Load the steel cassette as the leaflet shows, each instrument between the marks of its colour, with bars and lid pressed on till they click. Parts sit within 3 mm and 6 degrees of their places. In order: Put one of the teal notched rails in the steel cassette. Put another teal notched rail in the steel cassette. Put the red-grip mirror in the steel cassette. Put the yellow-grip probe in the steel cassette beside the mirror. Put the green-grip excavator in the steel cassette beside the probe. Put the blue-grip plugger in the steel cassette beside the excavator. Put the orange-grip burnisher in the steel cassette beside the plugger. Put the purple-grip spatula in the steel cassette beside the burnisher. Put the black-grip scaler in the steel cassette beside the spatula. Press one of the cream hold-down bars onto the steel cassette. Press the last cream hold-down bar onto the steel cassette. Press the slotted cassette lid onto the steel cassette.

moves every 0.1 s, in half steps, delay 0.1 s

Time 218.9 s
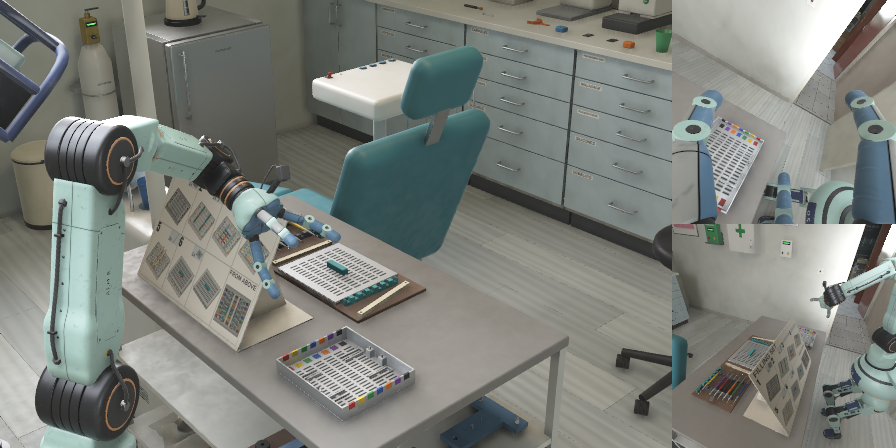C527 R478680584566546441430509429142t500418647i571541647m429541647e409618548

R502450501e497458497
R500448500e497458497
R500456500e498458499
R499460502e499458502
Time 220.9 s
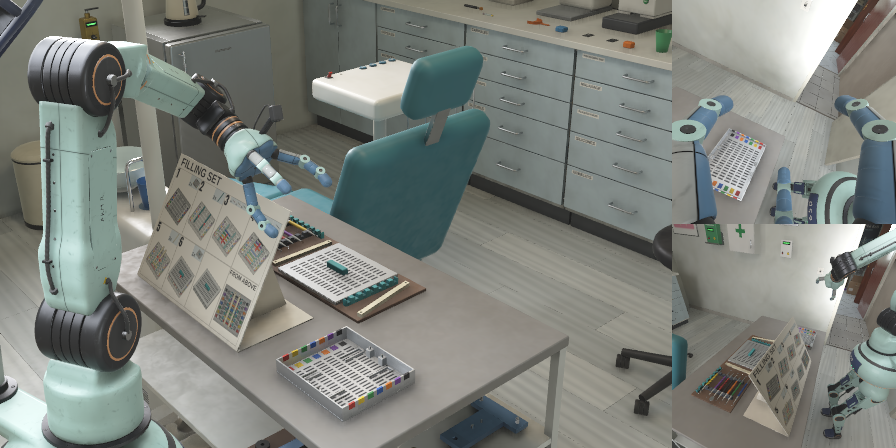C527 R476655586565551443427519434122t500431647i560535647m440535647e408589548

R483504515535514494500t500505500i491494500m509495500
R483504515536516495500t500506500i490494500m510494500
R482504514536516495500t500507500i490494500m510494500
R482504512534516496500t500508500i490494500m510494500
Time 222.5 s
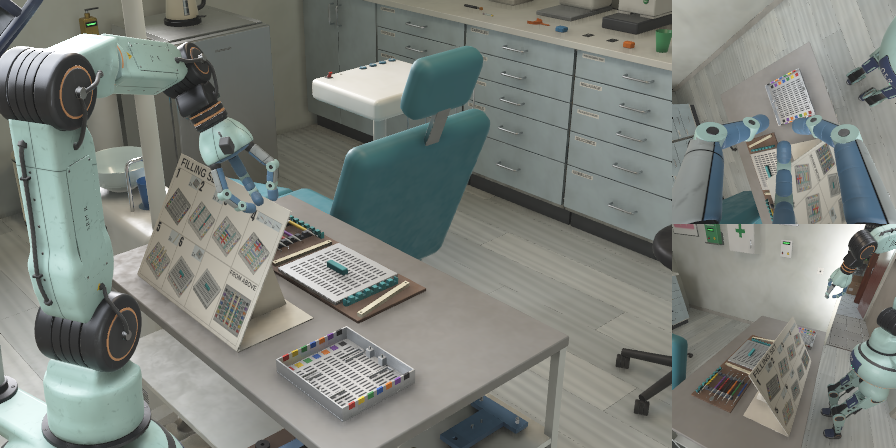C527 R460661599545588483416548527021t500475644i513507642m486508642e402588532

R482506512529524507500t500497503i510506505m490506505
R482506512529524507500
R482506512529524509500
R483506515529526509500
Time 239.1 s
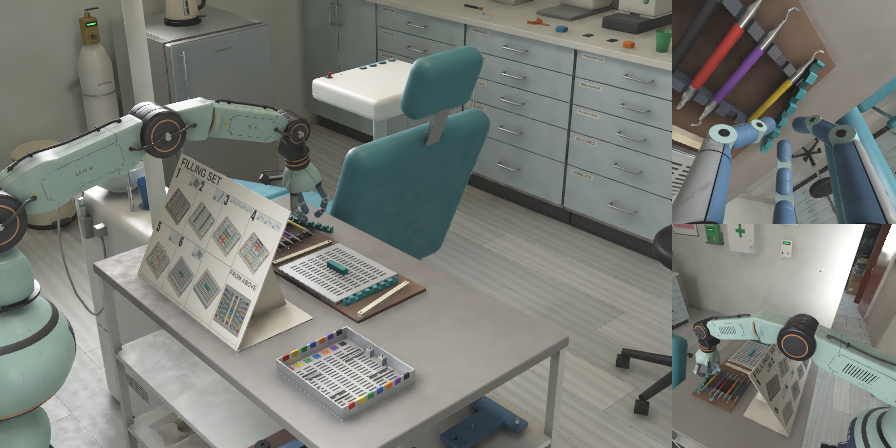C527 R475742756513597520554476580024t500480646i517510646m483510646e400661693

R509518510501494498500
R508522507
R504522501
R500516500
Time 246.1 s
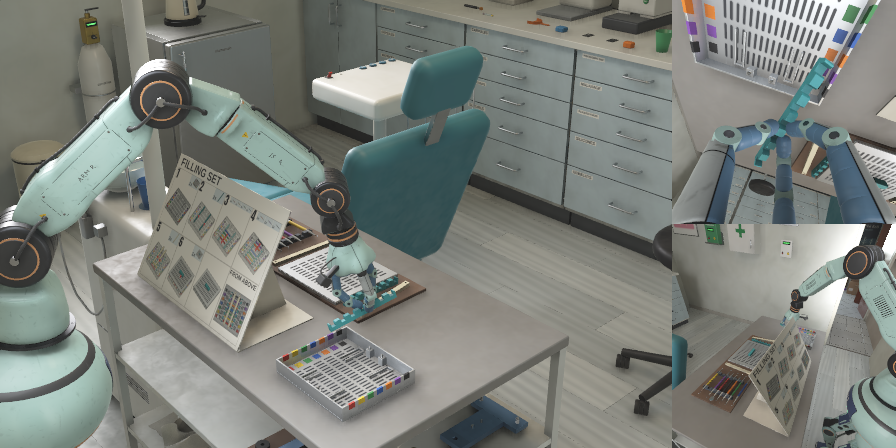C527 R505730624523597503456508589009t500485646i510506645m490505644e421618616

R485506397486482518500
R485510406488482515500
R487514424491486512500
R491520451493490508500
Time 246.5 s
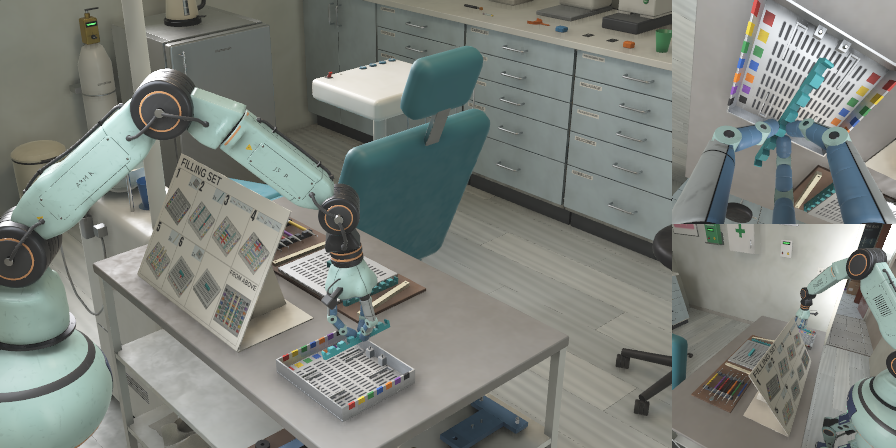C527 R502732601511599497442509581009t500485646i510506645m490505644e424620608

R496522477496496505500
R498518493
R501512498
R500506500498500499500
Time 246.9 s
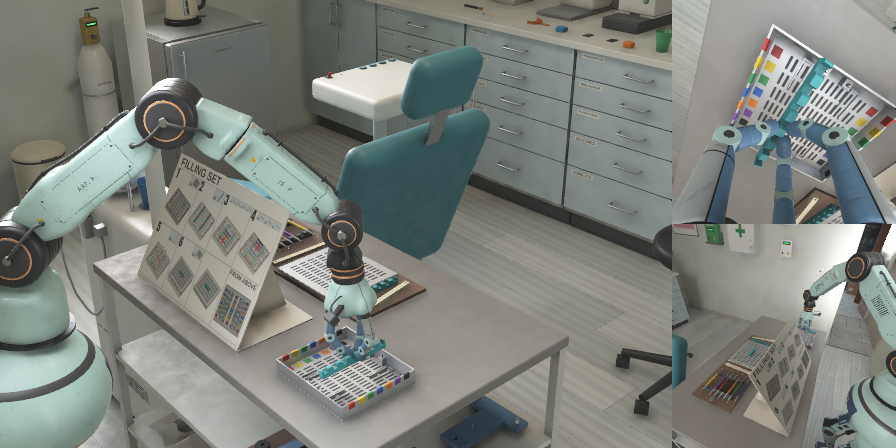C527 R501736594507600494439509578009t500485646i510506645m490505644e427623605

R500504500
hold
Rt500509496i497494497
hold
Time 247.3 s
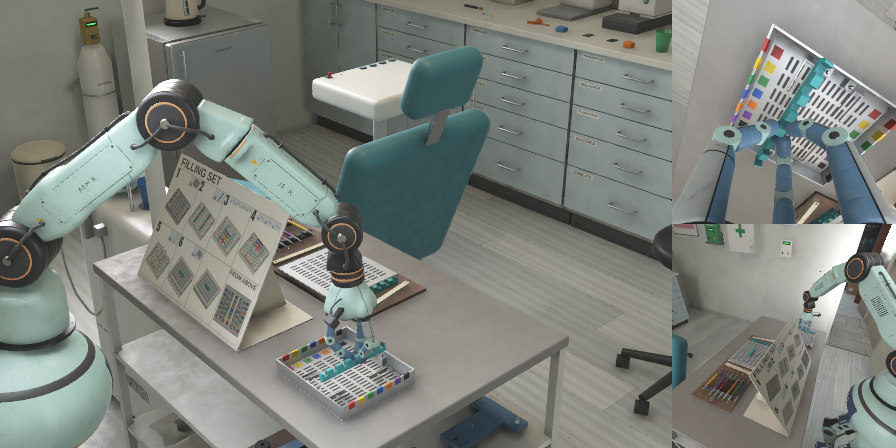C527 R501737594507600493438510578009t500485646i510506645m490505644e427623605

hold
hold
R506508502498498499500
R511518504497498497500
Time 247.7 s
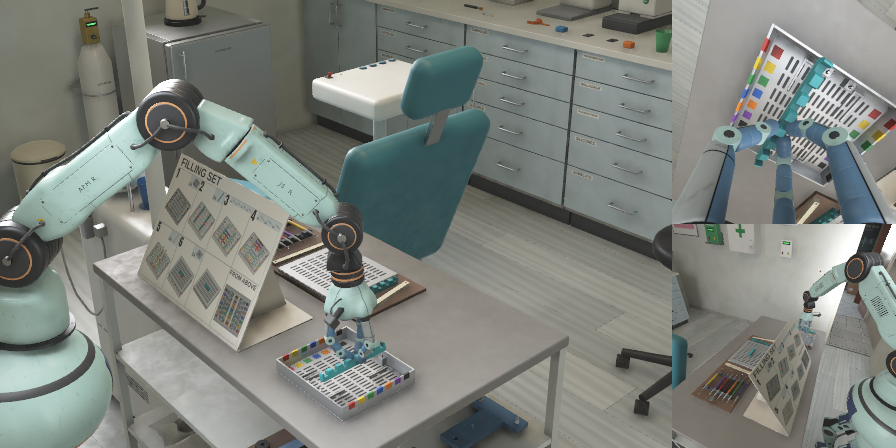C527 R501737594507600493439510578009t500485646i510505644m490505644e427623605

R512528503497498497500
R508534501497498497500
R503532499
R500528500
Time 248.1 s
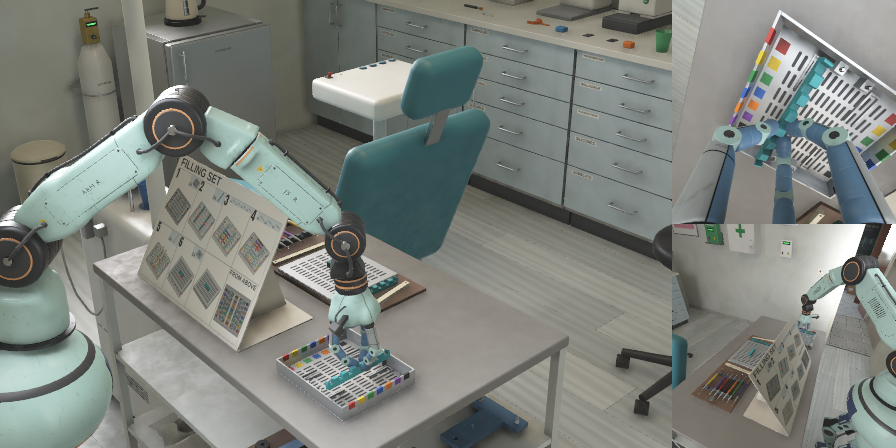C527 R503743595509599491437513577009t500485646i510505644m490505644e430627606

R500520500
R500512500
R498506499
hold
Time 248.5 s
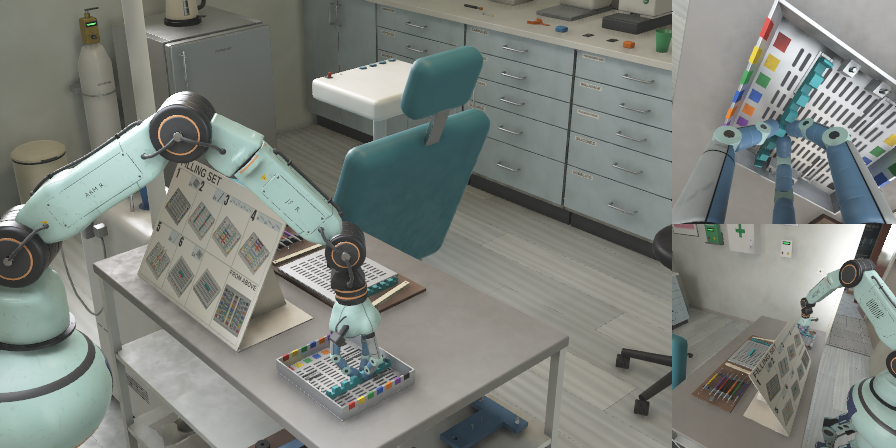C527 R503747595510599491437513577009t500485646i510505644m490505644e431629606

R498502499
R499502497497500501500
R498502499497500503500
R499502502499500504500
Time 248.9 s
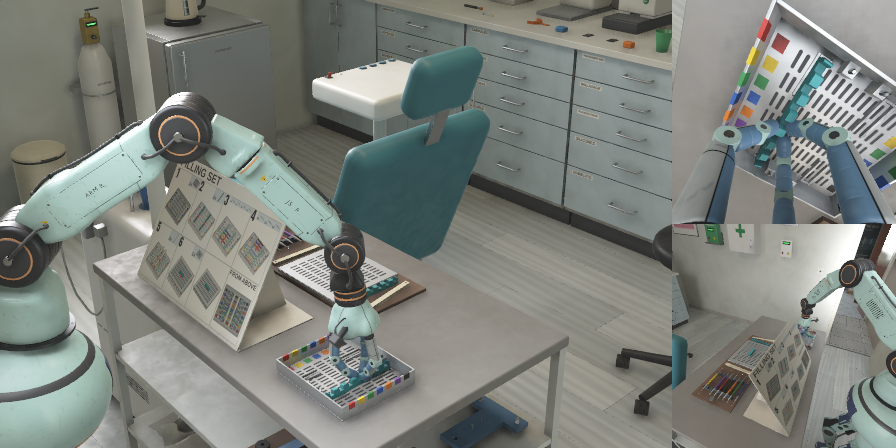C527 R503748594509599490437513577009t500485646i510505644m490505644e431629606

R499502502500500504500
R500502500504500506500
R501500498515500512500
R503502497523500518500
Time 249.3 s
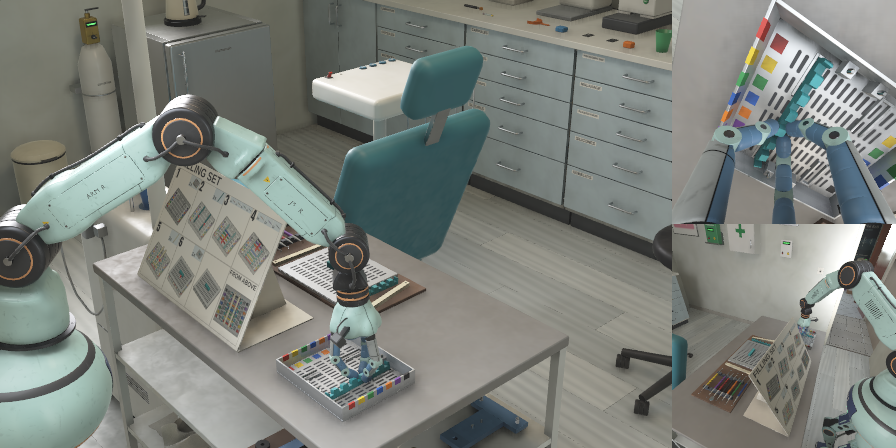C527 R503748595506599491437511577009t500485646i510505644m490505644e432631606

R504504495523500518500
R504506495518500514500
R503504499512500507500
Rt500508496i498496498m502495498
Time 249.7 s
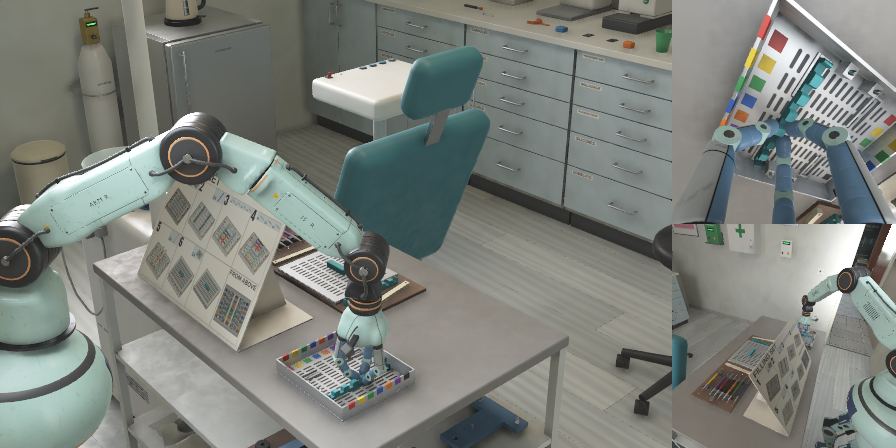C527 R503749594494600506437491577009t500485646i510505644m490505644e436637600

R499502502500500500500
hold
Rt500507497i498497499m502497498
Rt500502499i499499500m501499500
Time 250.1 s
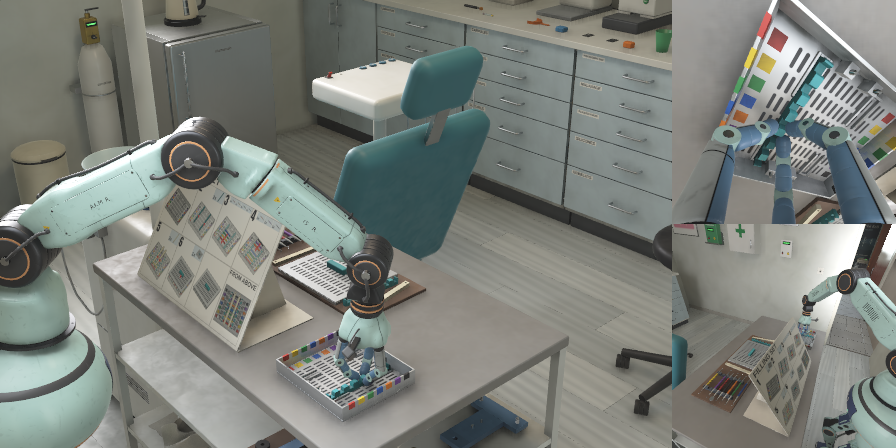C527 R503749594493599508437489577009t500484646i510505644m490505644e437638600

Rt500499500i501501500m499501500
Rt500497500i503502500m497502500
Rt500496500i505503500m495503500
Rt500495500i507504501m493504501
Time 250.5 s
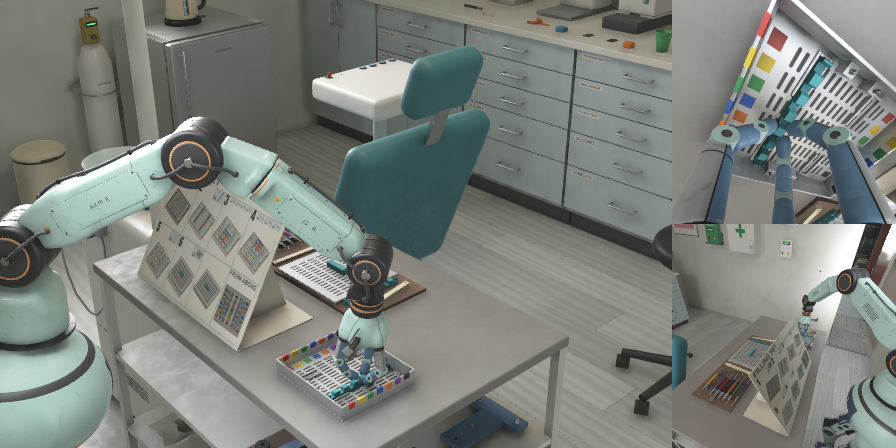C527 R503749594493599508437489577012t500482646i511506644m489506644e437638600

Rt500496500i506504502m494504502
Rt500498500m495503502
Ri502502501
R501496498i502501501
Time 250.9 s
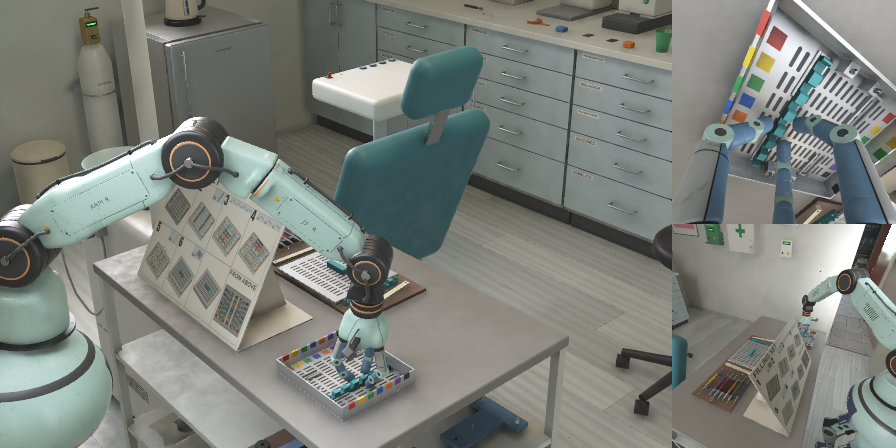C527 R503749594493599508437489577026t500477646i518510646m482510646e437638600

R501492498m499501500
hold
hold
hold
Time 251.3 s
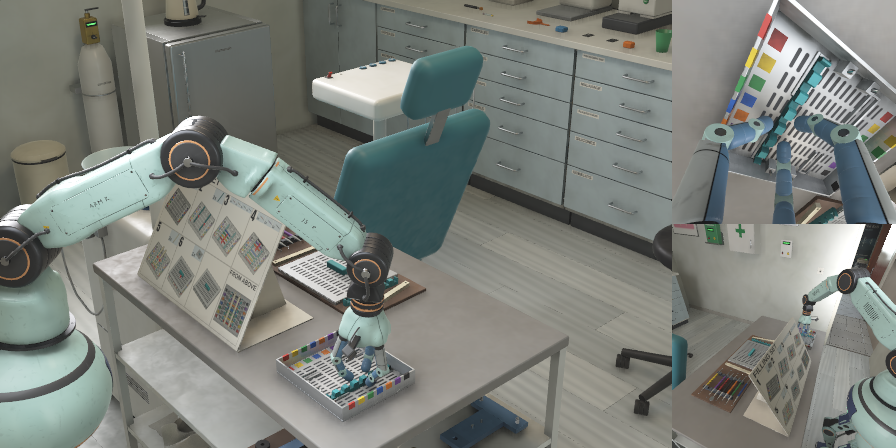C527 R503748594493599508437489577029t500477646i520511647m481511646e436638600

R501486503
R502470512501500498500
R506458539500500489500
R510456568499500480500
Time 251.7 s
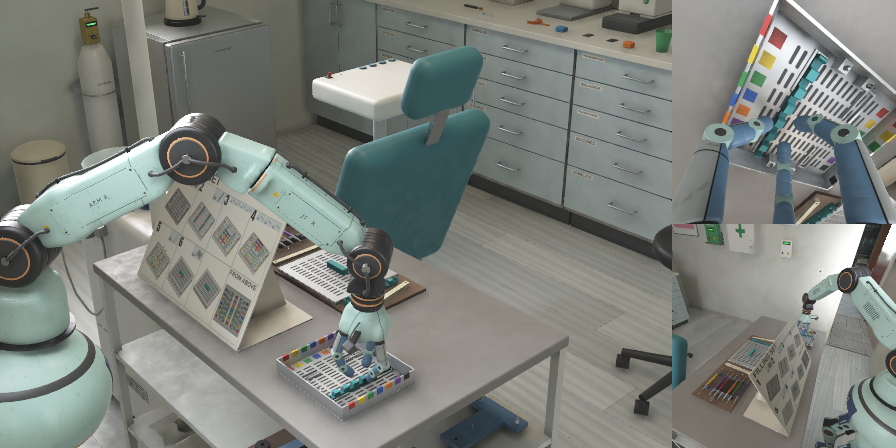C527 R504745595494599508437490577029t500477646i520511647m480511646e435636600

R513458587499500474500
R515462598500502472500
R514464600500502472500
R513466598499500474500
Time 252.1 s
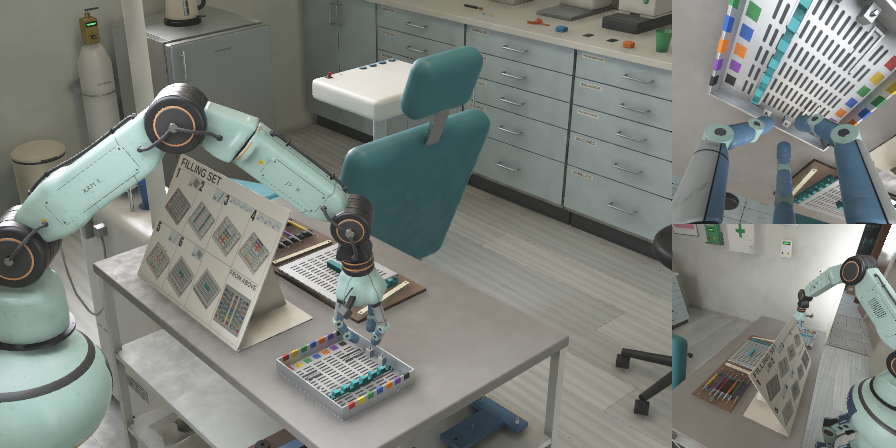C527 R507736613512599508437501577029t500477646i520511647m480511646e428625610

R512468601501500475500
R509474602502500479500
R503482607504500484500
R498488604504498489500
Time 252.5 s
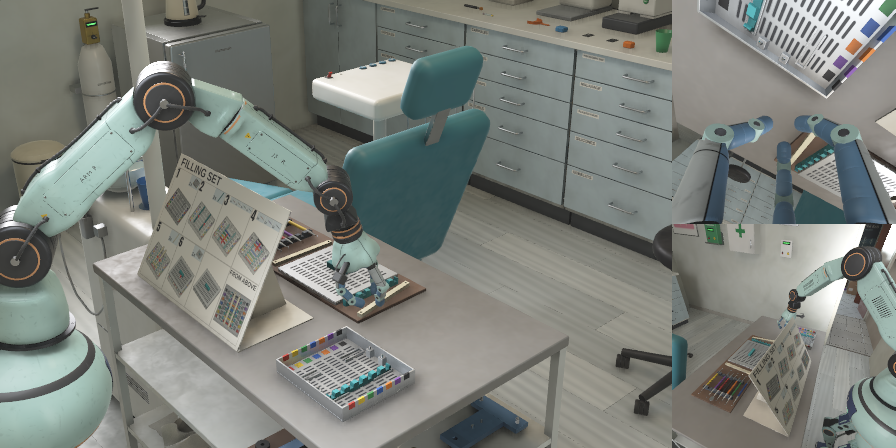C527 R509729635529595508438513578029t500477646i520511647m480511646e421619620

R491496604507498494500
R487502604508498501500
R480508604510496508500
R476512600510496513500
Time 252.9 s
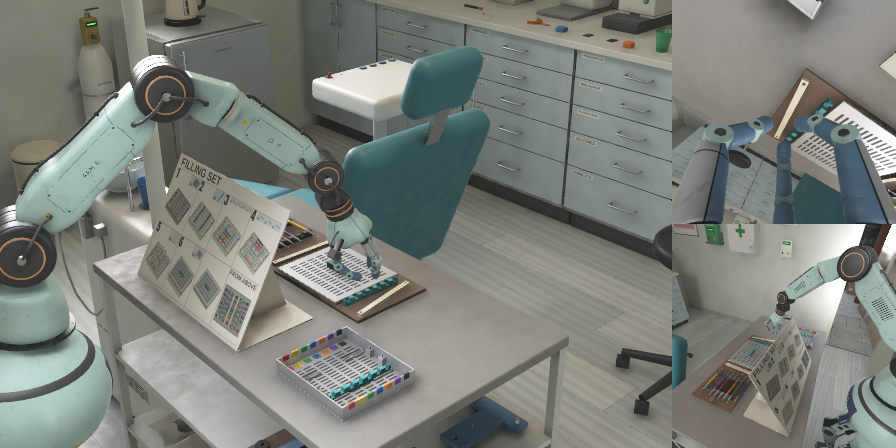C527 R508727658533593512438512577029t500477646i520511647m480511646e419620630

R472514599512496518500
R469518595515496523500
R471522585514494525500
R475526568513494522500
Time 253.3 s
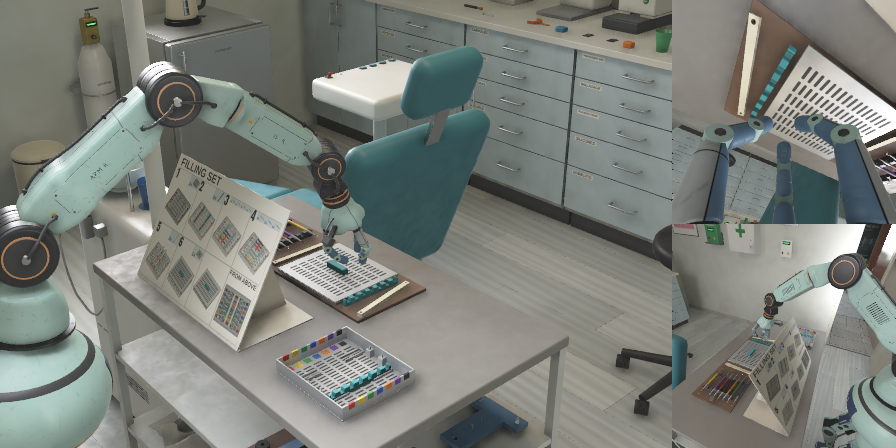C527 R501731680520596521435497576029t500477646i520511647m480511646e421626638

R484528541509498514500
R493526519
R498518506
R500510500502498501500
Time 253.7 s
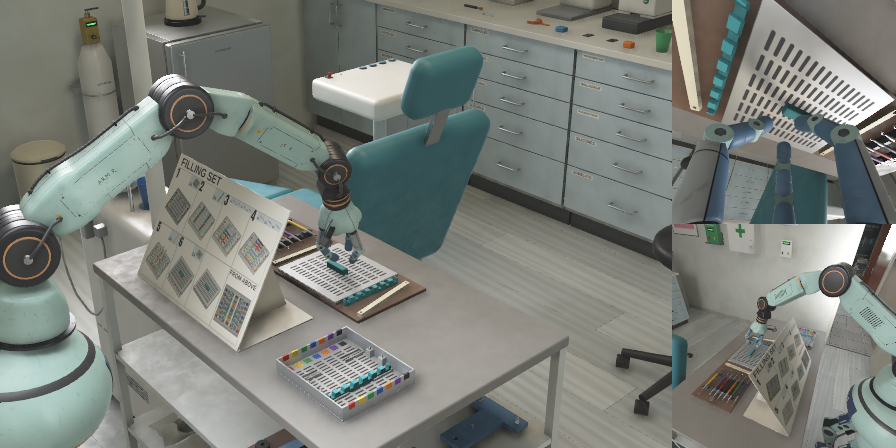C527 R497737691510596527435486574029t500477646i520511647m480511646e424632642

R501506498
R501504498500500500500
hold
R500502500
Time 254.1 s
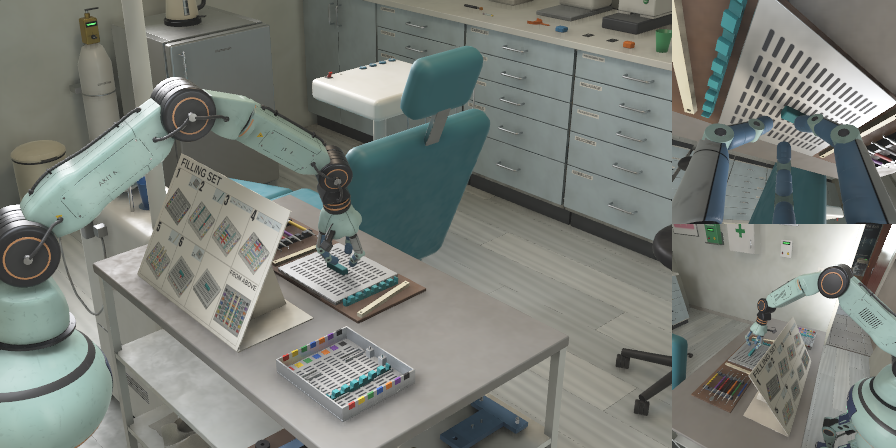C527 R497738691509596527434485574029t500477646i520511647m480511646e425633642

hold
hold
hold
R495512502
R491526505
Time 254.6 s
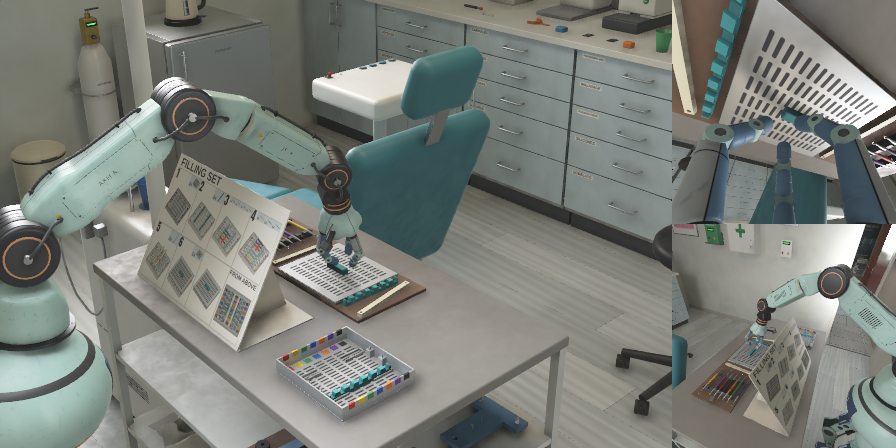C527 R497738691509596527434485574029t500477646i520511647m480511646e425633642

R491532507
R493528508
R493516508
R490506509
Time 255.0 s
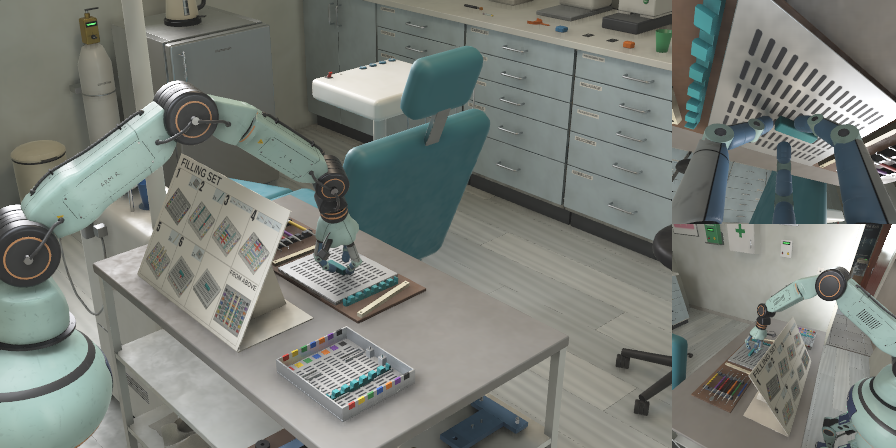C527 R495744692509596527434485574029t500477646i520511647m480511646e425636643

R492500510
R494500509
hold
R497500503t500502500
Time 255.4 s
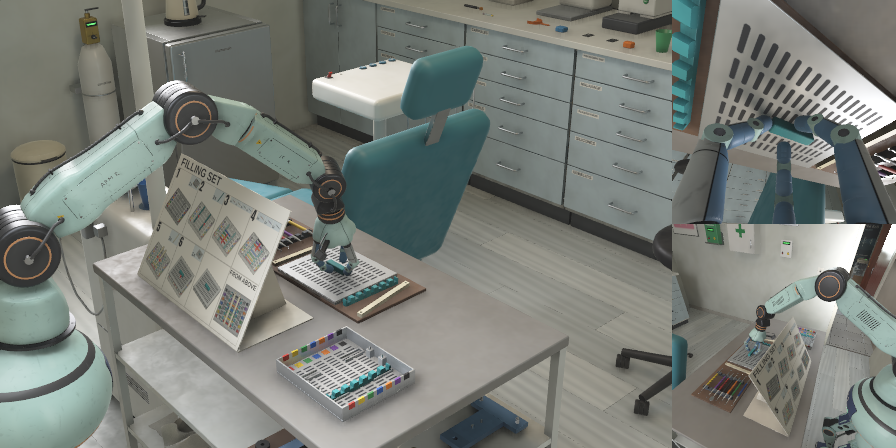C527 R494745694509596527434485574030t500476647i520511647m480511646e425636644

hold
hold
R503494499t500503499
R503486497
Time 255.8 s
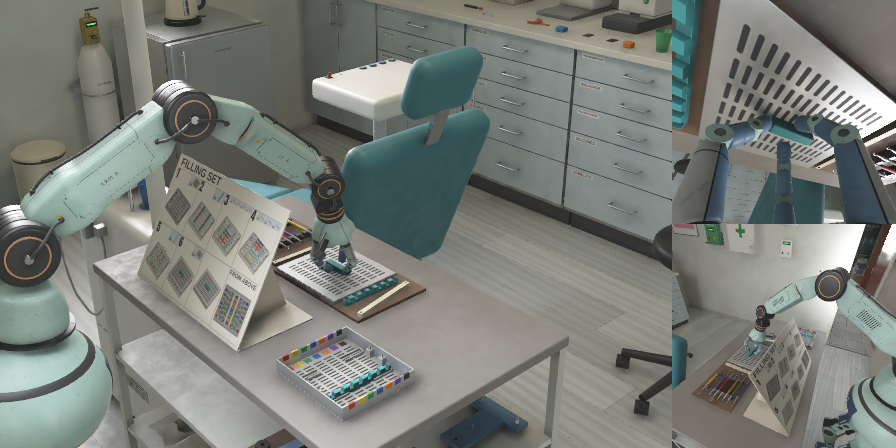C527 R493745694509596527434486574030t500476647i520511647m480511646e425635644

R501480498t500503499
R500482500
R500488500t500499500
hold
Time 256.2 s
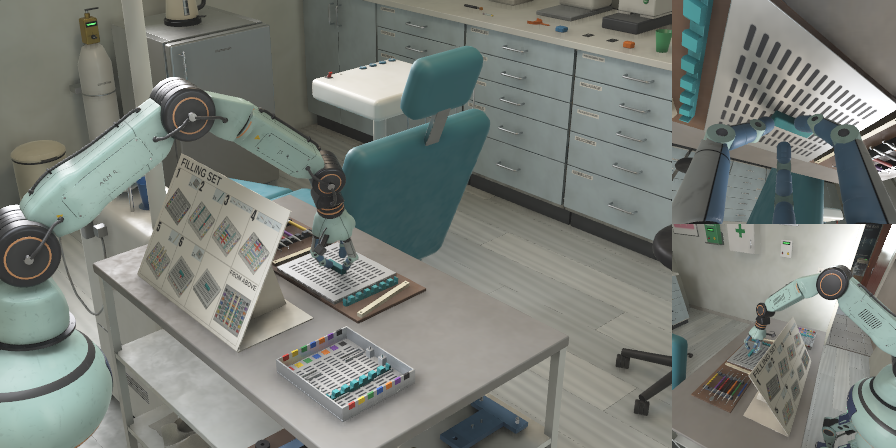C527 R494741694509596527434485574028t500479646i520511647m480511646e424634644

hold
hold
hold
R508494490496502499500i499500500
R517488474492502499500t500504499i494497498m505497498
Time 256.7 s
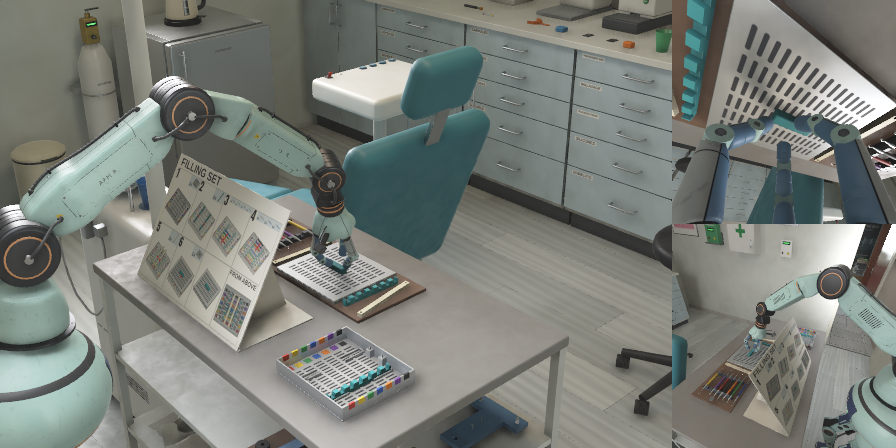C527 R494741694509596527434485574029t500477646i520511647m480511646e424633644

R532488450484504502500t500501500i499500500m501500500
R547494430476506506500t500505498i493496497m507496497
R548506427473506509500t500499501i502501501m499501501
R542516437476504512500t500499501
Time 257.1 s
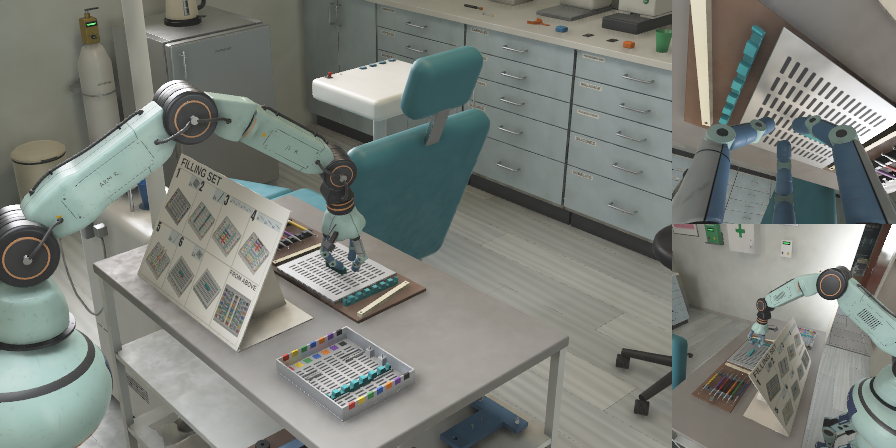C527 R500739683508598516437493577023t500480646i516509646m483510645e426636641

R530518456483504510500
R518512475489502506500
R510508485492500503500
R506504491
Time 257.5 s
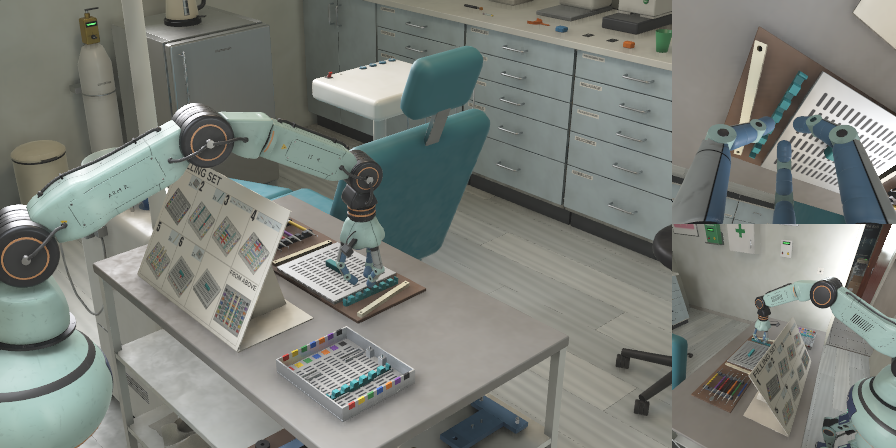C527 R507742673501600502439499579026t500479647i518510647m482511646e433646640

R501502496497500501500
R503500499
hold
hold
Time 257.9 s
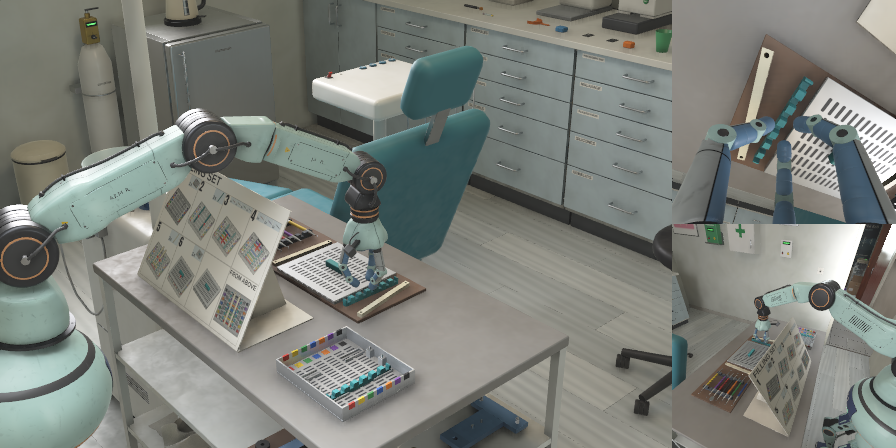C527 R508742672500600500439500579026t500479647i518511647m482511646e433649640

hold
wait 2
R501502498505500504500
R501502498508500507500
R501502496513500510500
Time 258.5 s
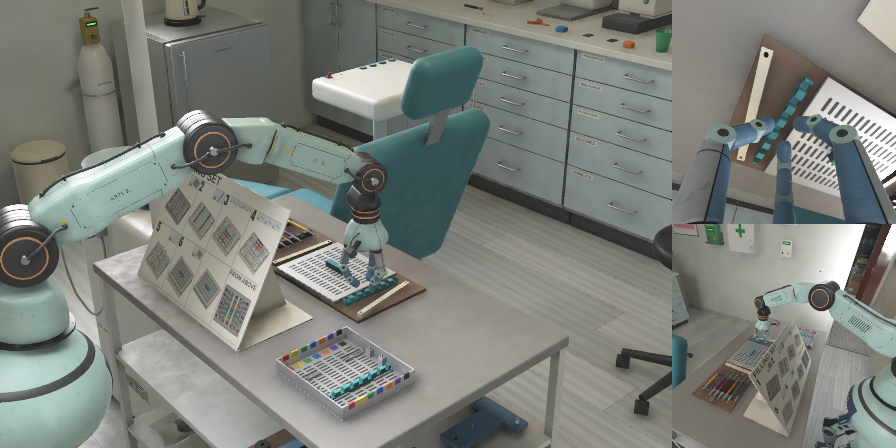C527 R508743671498600502439497579026t500479647i518511647m482511646e434649640

R501502498517500511500
R501504496516500513500
R503506497515500512500
R503514499510500508500
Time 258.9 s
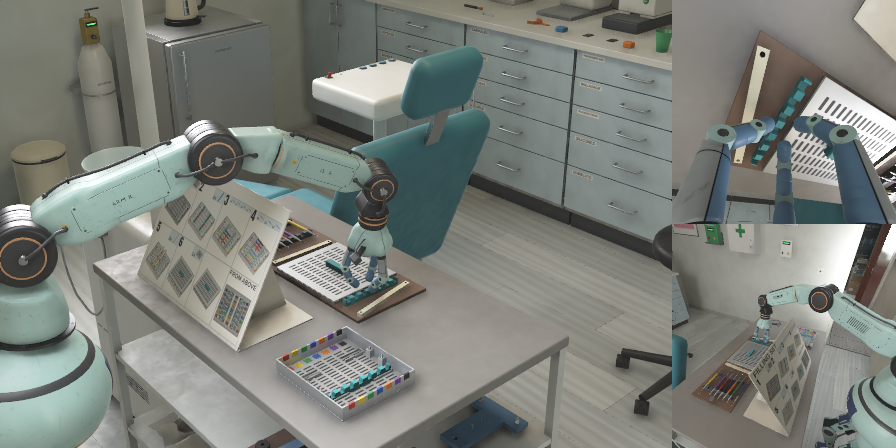C527 R508743671490599513440483578026t500479647i518511647m482511646e437653637

R500520500
R497518501502500501500
R500510500
R500506500
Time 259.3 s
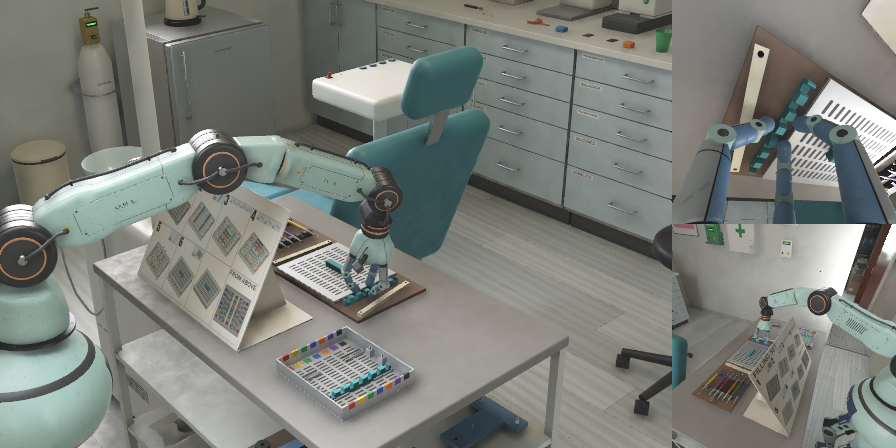C527 R508747671487598517440479577026t500479647i518511647m482511646e438657635

R500504500
hold
Rt500505500i495497500m504498500
hold
Rt500505500i495497500m504497500
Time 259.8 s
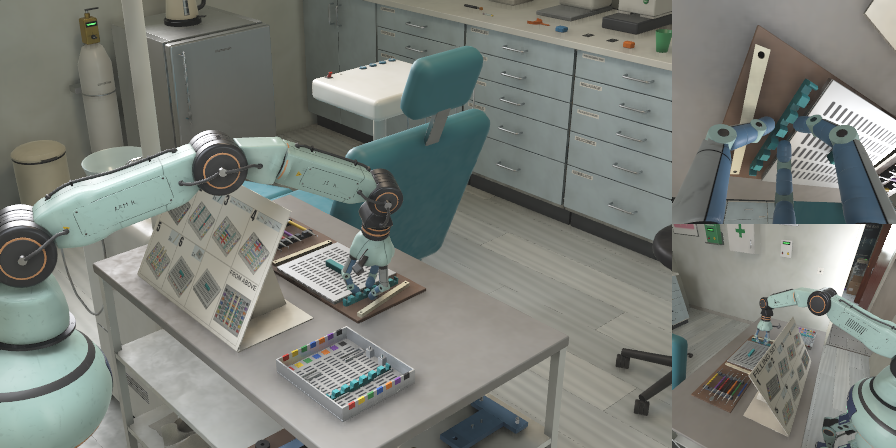C527 R508747671487598517440479577024t500480647i518510647m483510646e439657635

Rt500504500i496498500m504497500
Rt500503499i496498498m503498499
Rt500506497i492495495m506496496
Rt500508496i490494494m508495495
